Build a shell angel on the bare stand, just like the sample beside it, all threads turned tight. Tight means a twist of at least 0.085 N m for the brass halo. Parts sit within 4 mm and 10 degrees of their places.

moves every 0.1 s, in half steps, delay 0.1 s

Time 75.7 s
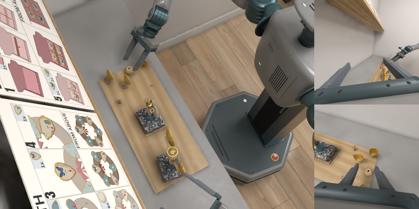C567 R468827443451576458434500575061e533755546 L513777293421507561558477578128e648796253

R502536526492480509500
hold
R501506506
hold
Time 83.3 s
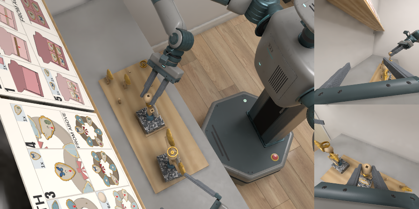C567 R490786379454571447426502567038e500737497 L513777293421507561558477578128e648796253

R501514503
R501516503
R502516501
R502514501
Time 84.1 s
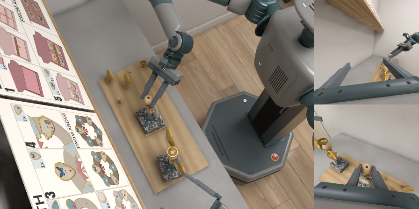C567 R490791379454571447426502567038e500740497 L513777293421507561558477578128e648796253

R502514501
R502514501
R502514501e499504502
R502514501e499504502
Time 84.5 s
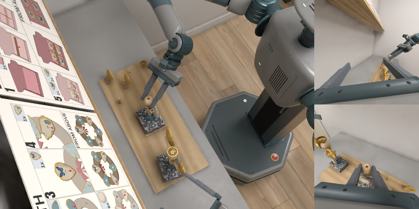C567 R490793379454571447426502568038e500742497 L513777293421507561558477578128e648796253

R502514501
R502514501
hold
hold
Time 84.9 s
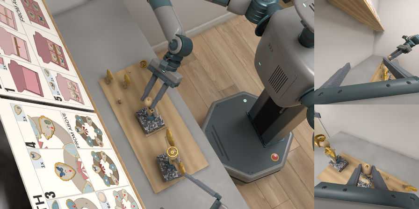C567 R490795379454571447426502567038e500743497 L513777293421507561558477578128e648796253

R502502501
hold
hold
R502502501500500500514
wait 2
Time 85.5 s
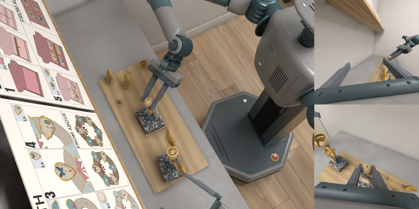C567 R490796379454571447426502567050e500743497 L513777293421507561558477578128e648796253

hold
hold
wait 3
R512480515
R523466527
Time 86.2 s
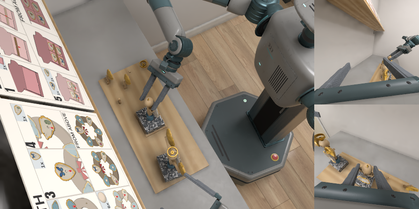C567 R490796379454571447426502567052e499744497 L513777293421507561558477578128e648796253

R530456537501498498500
R530460544502498497500
R523482556507494493500
R513510571515492488500
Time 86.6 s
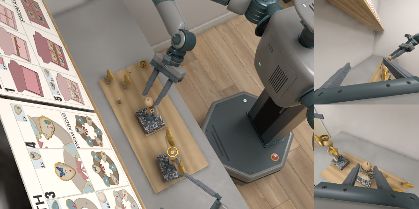C567 R493791384454571447426502567052e501740501 L513777293421507561558477578128e648796253

R503538596524486482500e539492582
R499556617529484478500e548498594
R494568631534480475500e550506594
R494574635535480473508e548510583
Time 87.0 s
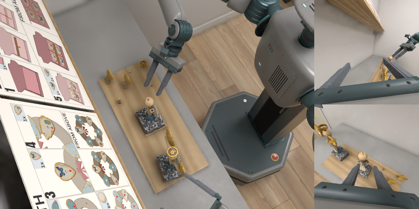C567 R494795396463579452422501563052e506739512 L513778293421507561558477578128e648796253

R490580638538478472500e542514567
R486584635539478473500e533518551
R483586633540478476500e524518536
R480588631542478477500e517518528
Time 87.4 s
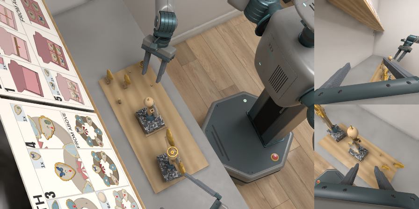C567 R492807417479591465416501554060e514741525 L513777293421507561558477578128e648796253

R475590630541480479500e508518510
R472592628542480480500e501518503
R468590620540482483500
R466588608536482486500
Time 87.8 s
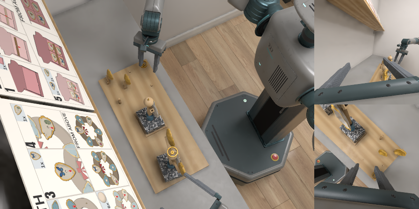C567 R488821436493598484410501545060e516744528 L513777293421507561558477578128e648796253

R469576585526488491500
R475560563
R483538539
hold
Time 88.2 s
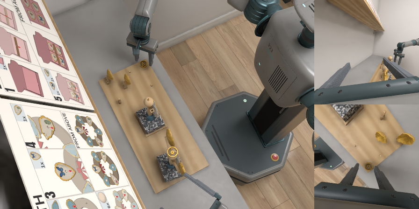C567 R483833451500600499407501538060e516747528 L513777293421507561558477578128e648796253

hold
hold
hold
R503518499
